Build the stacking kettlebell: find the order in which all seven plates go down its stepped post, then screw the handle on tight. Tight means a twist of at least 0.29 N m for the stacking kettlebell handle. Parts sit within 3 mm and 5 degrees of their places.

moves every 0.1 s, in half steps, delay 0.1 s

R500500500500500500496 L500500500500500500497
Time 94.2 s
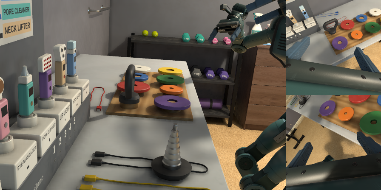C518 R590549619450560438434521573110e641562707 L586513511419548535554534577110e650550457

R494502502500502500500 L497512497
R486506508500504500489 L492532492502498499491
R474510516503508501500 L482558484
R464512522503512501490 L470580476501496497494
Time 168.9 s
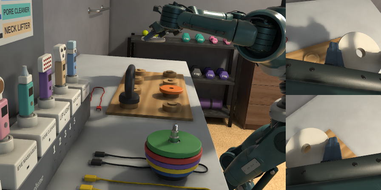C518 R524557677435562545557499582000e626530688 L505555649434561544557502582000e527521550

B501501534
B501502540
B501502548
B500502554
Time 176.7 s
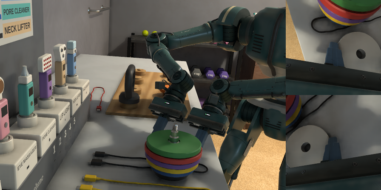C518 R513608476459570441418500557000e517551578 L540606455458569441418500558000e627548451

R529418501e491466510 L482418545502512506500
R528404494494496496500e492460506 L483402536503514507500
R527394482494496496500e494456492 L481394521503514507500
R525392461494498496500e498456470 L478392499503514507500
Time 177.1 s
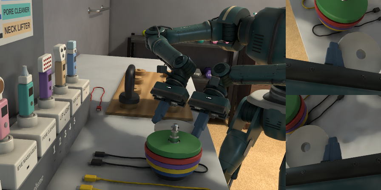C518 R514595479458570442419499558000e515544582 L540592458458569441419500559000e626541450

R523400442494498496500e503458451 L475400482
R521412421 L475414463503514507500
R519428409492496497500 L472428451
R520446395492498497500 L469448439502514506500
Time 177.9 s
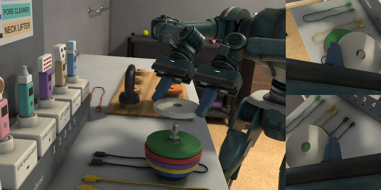C518 R510571453455570445422499563000e520533557 L536569431455569444422500563000e635530444

R528506440 L475508491e500508500
R531498461 L478500514e496504502
hold
hold
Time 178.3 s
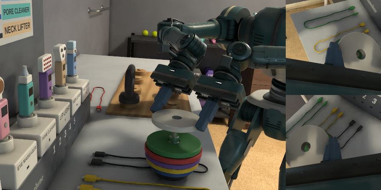C518 R510575444454570446423499564000e525535548 L535573421453569444423500564000e636531443

R530498478 L477498532
R529508477 L476510530
R529520477 L477522532504512505500
R530524478 L477526534
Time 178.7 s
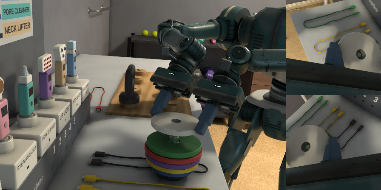C518 R509578444454570446423499564000e525536548 L534576421453569444423500564000e635533443

R530522478 L478524536
R530516478 L478518536
R533510479 L478512536
R533506479 L478510536
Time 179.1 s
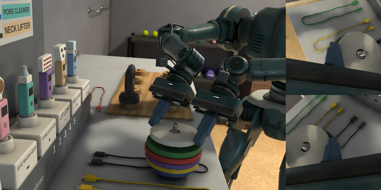C518 R509585443454570446423499564000e526539548 L534582420454569444423500564000e635536444

R532502478 L476504534
R530498478 L476500534
hold
hold
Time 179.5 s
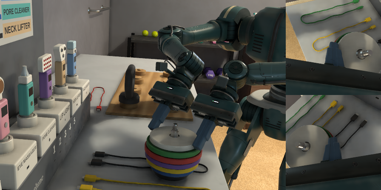C518 R509587443454570445423499564000e526541548 L534585420454569444423500564000e634538444

R525494483494494496500 L483496531505510507500
R519492488494496496500 L487496525504508505500
R507490495497498497500 L497492512503506503500
R493482503497500499500 L505486502501504502500
R486460513498502501500 L512464497500502500500
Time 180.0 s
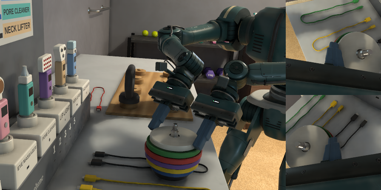C518 R509587444454570445423500564000e526541548 L534585421453569445424500565000e635538444

R481442526501502502514 L516448497500502500514
R484434544500500500508 L514450518500510500510
R486434563498500501509 L515464544500518500525
R488444584496500502500 L517480569500524500500
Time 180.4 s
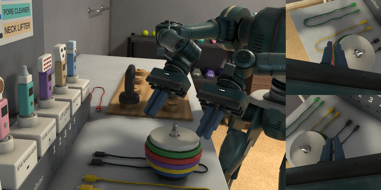C518 R506576448453569445424500565006e523536553 L537576422451569446426500567011e639534441

R489452596497498503514e464474594 L515496585500528500531e525490487
R488460603 L514506592500530500500
R486464604498500501507 L514508594500530500531
R489466605498500501500 L517512595502530499500
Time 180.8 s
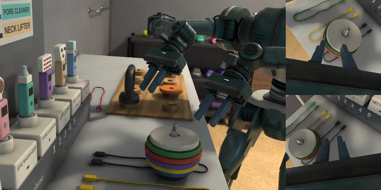C518 R504566467452567443423500564020e515531572 L540574438442568456440500580042e644532439

R489470605499498503507 L517512595502532499529
R489470605499498503500 L517514595500532500500
R487472606498500501508 L517516595500532500529e504506498
R488474608498500501500e519488614 L516518598500532500500e500504500
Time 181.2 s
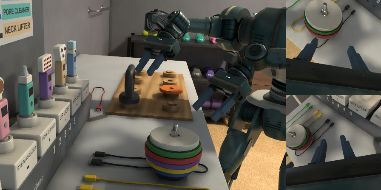C518 R502559489452565442423500563034e514530595 L544577458433568470460500591078e647534438

R488478608497500503508 L517518599502532499523e494510502
R488480608 L519522601502532499500e491510504
R489484607499498503507 L518524597500532500500
R489484605498498501500 L518524597500530500500
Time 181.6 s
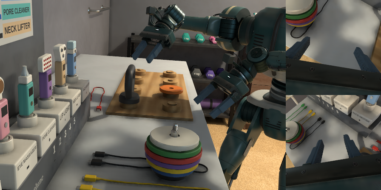C518 R500554511451563440423500563050e519529618 L548581478429569487482500598110e646535438

R489488601498498501503 L518526592500530500500
R491494580 L516522573500524500500
R494496557498500501500 L512518554502518499500e486510508
R497500529 L506508528e491500504
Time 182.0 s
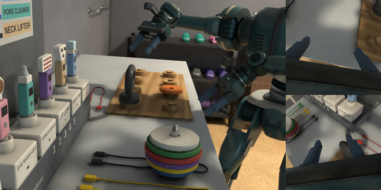C518 R498551532451562439422500562060e532530639 L552586497427568501502501600110e642540440

R498500510 L501504508501504502500
L500500500
L499500498500500500500
hold
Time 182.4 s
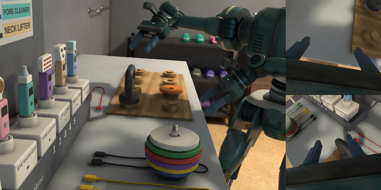C518 R497551535451561438422500562060e535530643 L553587500427568505506500600110e642540441

hold
R500500500 B500500499
B500500494
B500500485
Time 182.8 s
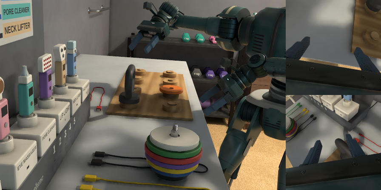C518 R497551536451561438422500563060e535530643 L553587500427568505506500600110e641540441

B500500473
B500499461
B500499450
B500499442
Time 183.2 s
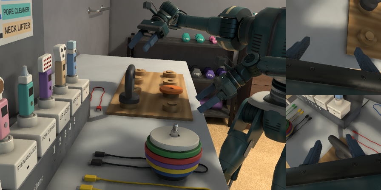C518 R496551546446561442427500568060e541530650 L549587507428568510513500599110e633540441

B500500435
B500499428
B500499422
L501500502 B500499419
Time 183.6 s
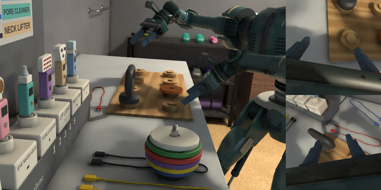C518 R496551573437561453440500580060e559530667 L541587525431568523531500595110e611540445

B500499417
B500499417
B500499420
B499499423
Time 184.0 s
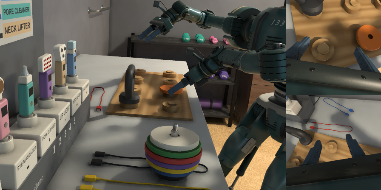C518 R503551608427561469461500592060e587530684 L535587550438568539553500585110e585540456

B499499429
B500499435
B500500444
B500500453
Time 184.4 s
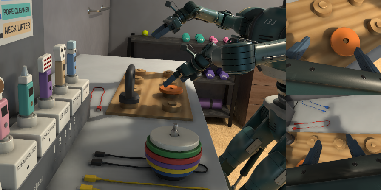C518 R516551636422561485481500598060e614530693 L536587573447568551569500572110e564540470

B500500464
B500499475
B500500487
hold
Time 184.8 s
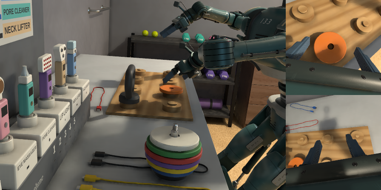C518 R526551650421561494492500600060e630530695 L538587585454568556577500564110e554540480

hold
hold
hold
hold
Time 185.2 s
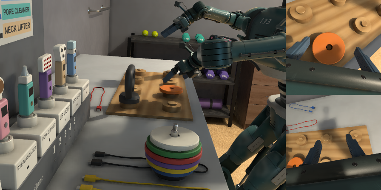C518 R526551650421561494493500600060e630530695 L538587585454568557578500563110e554540480

hold
L494510502
L489522505501498502500
L486534508
L486538508501498502500
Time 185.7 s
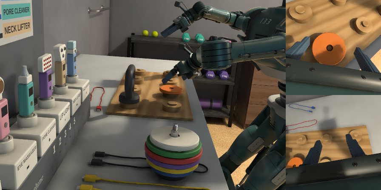C518 R526551650421561494493500600060e630530695 L537589586453568557577500563110e554542480

L487536506
L493532503
L498524501
L500516500e500504504
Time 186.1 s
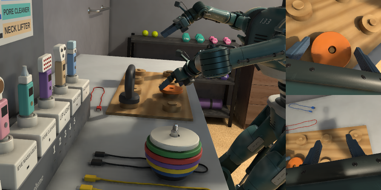C518 R526551650421561494493500600060e630530695 L534597587452567556577501564110e555547482

hold
hold
hold
L500500500498500501480
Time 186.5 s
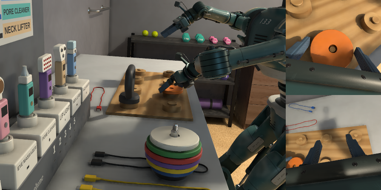C518 R526551650421561494493500600060e630531695 L534599587452567556577501564110e555548482

hold
hold
hold
L500496500
L500488500
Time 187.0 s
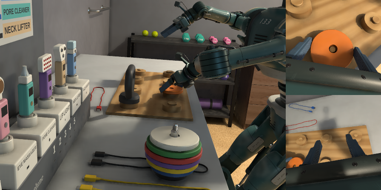C518 R526551650421561494493500600060e630531695 L534599587452568556577501564102e554548483

L499474494500496500500
L498456481503492501500
L495450459503486501500
L492450431501476502500e512474453
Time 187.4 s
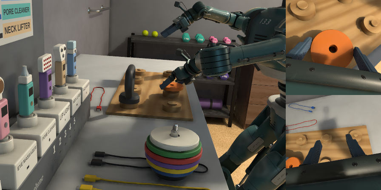C518 R526551650421561494493500600060e630531695 L534593585450568554574501567101e554546481

L489456409500468500500e520478441
L490460396500462500500e526480434
L490468391500460500500e530482433
L487466390501460502500e534482437
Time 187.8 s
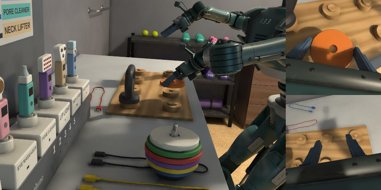C518 R526551650421561494493500600060e630530695 L532585565439568541556501583101e558541470

L487470390501462502500e539484440
L489470389501460502500e541480439
L491470388500460500500
L491470388498460501500
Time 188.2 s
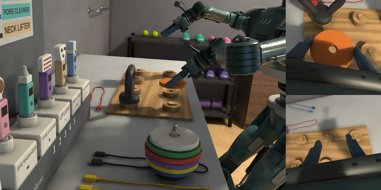C518 R526551650421561494493500600060e630530695 L530580543430568523531501595101e566538456

L491472388498460501500
L490474387499460503500e554486448
L490474387501460502500e557482451
L493476388501460502500e557482456
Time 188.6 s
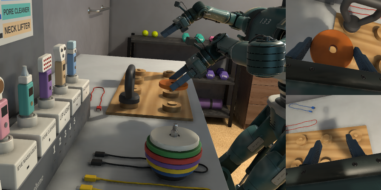C518 R526551650421561494493500600060e630530695 L527575520427568502504501600101e576535445

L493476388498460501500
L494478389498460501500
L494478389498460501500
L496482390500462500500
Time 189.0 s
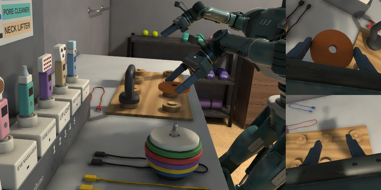C518 R526551650421561494493500600060e630531695 L526571496429568481475501597101e588532436

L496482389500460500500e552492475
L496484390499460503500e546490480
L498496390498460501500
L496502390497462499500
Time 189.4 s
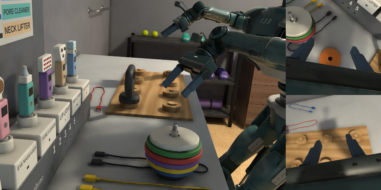C518 R526551650421561494493500600060e630530695 L524568473436567462449500586090e599531431

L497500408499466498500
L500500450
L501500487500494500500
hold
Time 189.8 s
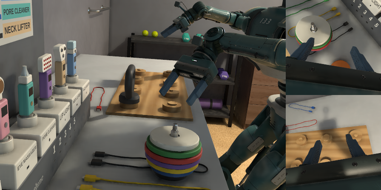C518 R526551650421561494493500600060e630530695 L524568458445568451434501575090e605531429

hold
L501502502500500500505
L501512513
L500526526500498500504
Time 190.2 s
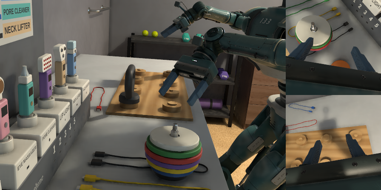C518 R526551650421561494493500600060e630530695 L524568458445568451434501575095e604531429

L499546542502498499500
L500562555502498499505
L502572560502498499500
L502576560502496499505
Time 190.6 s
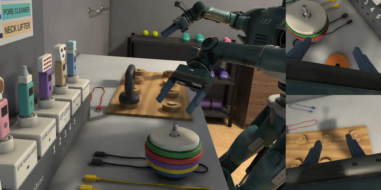C518 R526551650421561494493500600060e630530695 L524578468446568451433500574103e597534432

L500576556
L501574552502498499500e449528533
L501560539e461522530
L500542526502498499500e476518519
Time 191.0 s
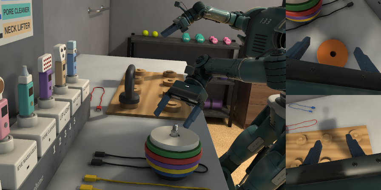C518 R526551650421561495493500600060e630530695 L524594479447569450431500573108e585540438

L500524515
hold
hold
hold
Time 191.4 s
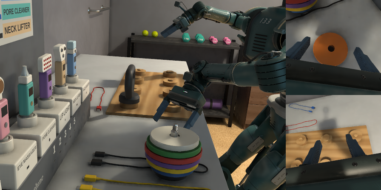C518 R526551650421561494493500600060e630530695 L524598482448569450431500572108e582543441

L496510495498500501500
L492524491
L492536491498502501500
L494538492
L498532496
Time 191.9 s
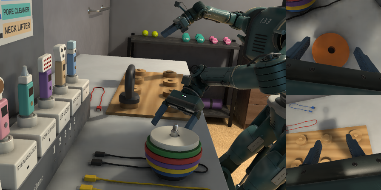C518 R526551650421561494493500600060e630530695 L523602480448569450431500572108e582545442

L499520498
L500510500
hold
hold
